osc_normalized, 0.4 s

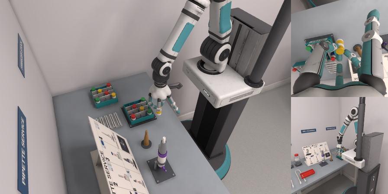R 383 54 152, 0 1 -100, 91 42 0, 21, tips 0 -16 147, 97 -32 142, 11 16 146, -11 15 146, -89 -29 145. Base. Camera 730 696 947, -27 -65 -71, -92 39 0

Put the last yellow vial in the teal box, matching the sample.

[0.382, -0.588, 0.000, 0.004, 0.004, -0.368, 0.93, 0.000, 0.000, 0.000, 0.000, 0.000, 0.000, 0.000, 0.000, 0.000, 0.000, 0.000, 0.000, 0.000, 0.000, 0.000, 0.000, 0.000, 0.000]
